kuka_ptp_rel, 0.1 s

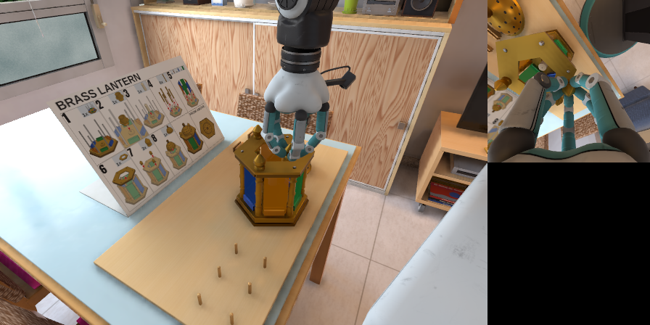R joints 3 7 134 1 38 -109, 425 -16 210, 0 0 -100, -27 96 0, 18, tips 0 -17 146, 16 -5 146, 10 14 147, -10 14 146, -16 -5 147. Torso joints 693. Camera 146 329 488, 63 -52 -58, -64 -77 -1

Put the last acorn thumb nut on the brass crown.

PTP_REL {A1 2.18, A2 -0.04, A3 -1.02, A4 0.30, A5 1.21, A6 -11.68}
GRIP(3.1)
